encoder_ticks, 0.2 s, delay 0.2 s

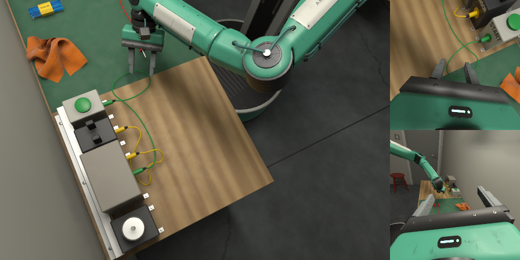R joints -15 45 50 121 -53 74 -68, 410 -430 1218, 55 83 -8, 79 -48 38, 110. L joints 73 10 -100 89 -135 99 128, 603 32 886, 41 41 -82, 70 -71 -1, 48. Torso joints 706. Base. Camera 831 419 1706, -27 -17 -95, -77 63 11
1878,2562,2620,3421,1444,2894,1278,110,2876,2166,912,3064,511,3179,3499,48,706,0,0,2048

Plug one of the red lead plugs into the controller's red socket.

1878,2562,2620,3422,1445,2893,1280,110,2871,2017,880,2940,619,3254,3703,48,705,0,0,2048
